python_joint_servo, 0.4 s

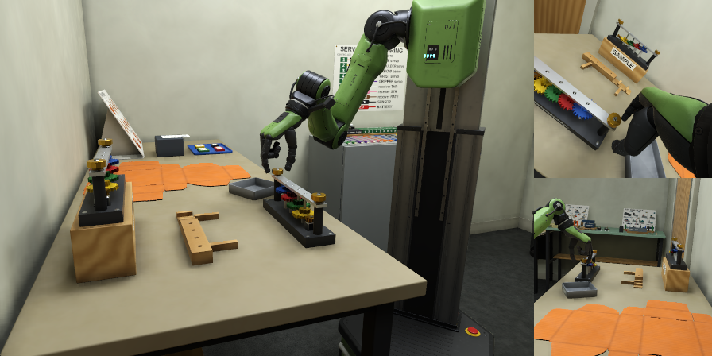R joints 10 22 118 -98 37, 489 -302 101, 0 0 -100, 82 -58 0, 26, tips 15 20 124, 15 76 126, 6 44 74, -10 40 66. Torso joints 715. Base. Camera 1329 150 312, -84 -48 -24, -50 87 0
arm.servo_j([0.170, 0.377, 2.068, -1.711, 0.653])
arm.gripper.move(0.026)
arm.move_thumb(0.015, 0.020, 0.124)
arm.move_index(0.015, 0.076, 0.126)
arm.move_middle(0.006, 0.044, 0.074)
arm.move_ring(-0.010, 0.040, 0.066)
torso.move(0.715)
base.move(0.000, 0.000, 0.000)

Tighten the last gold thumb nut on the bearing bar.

arm.servo_j([0.220, 0.338, 2.009, -1.678, 0.571])
arm.gripper.move(0.025)
arm.move_index(0.015, 0.075, 0.126)
arm.move_middle(0.007, 0.044, 0.074)
